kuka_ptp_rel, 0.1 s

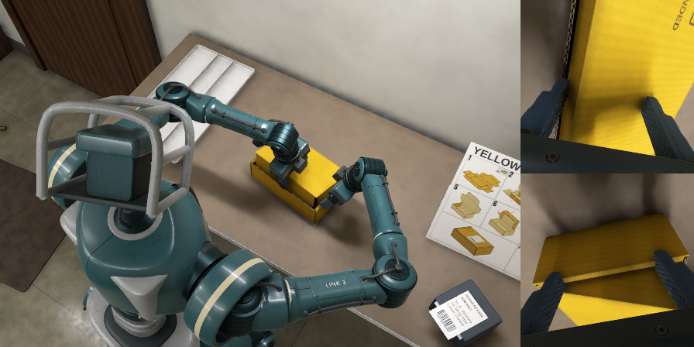R joints 75 38 -90 84 97 -64 -50, 514 -124 86, 1 39 -92, -100 -1 -1, 91. L joints 73 13 -85 90 62 -88 -14, 479 -6 105, 21 -1 -98, 98 1 21, 74. Torso joints 381. Base. Camera -147 -510 1366, 38 38 -84, 67 -74 -4

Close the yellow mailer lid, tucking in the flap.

R: PTP_REL {A1 0.01, A2 0.04, A3 0.00, A4 0.07, A5 -0.02, A6 0.01, A7 0.03}
R: GRIP(90.3)
L: PTP_REL {A1 0.14, A2 -1.10, A3 0.79, A4 -2.83, A5 2.81, A6 -1.45, A7 -2.00}
L: GRIP(72.5)
